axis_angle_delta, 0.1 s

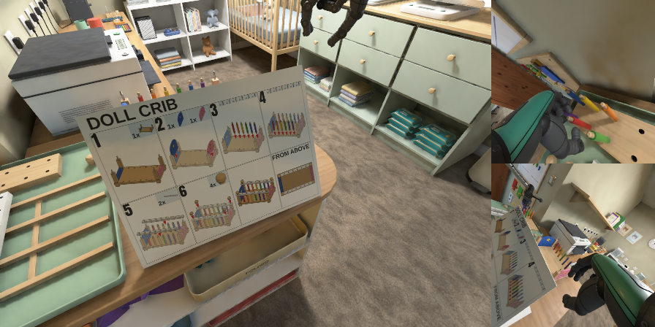R 656 -24 324, 8 29 -95, 26 92 30, 34, tips 15 22 124, 24 71 125, 6 71 125, -10 40 66, -21 39 60. L 348 801 96, 1 1 -100, 11 -99 -1, 16, tips 17 -25 106, 17 -69 107, 7 -43 74, -10 -40 66, -21 -39 60. Base. Head 11 34. Camera 170 18 457, 69 16 -71, 19 -98 -4

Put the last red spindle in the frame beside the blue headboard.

right position: 0.0 0.0 0.0; gripper: 3.4; thumb: 0.0 0.0 0.0; index: 0.0 0.0 0.0; ring: 0.0 -0.1 0.0; little: 0.0 0.0 0.0
left position: 0.0 0.0 -0.6; rotation: 0.82 -0.51 -0.27 0.1; thumb: 0.0 0.0 0.0; middle: 0.0 0.0 0.0; ring: 0.0 0.0 0.0; little: 0.0 0.0 0.0
base: 0.0 0.0 0.0
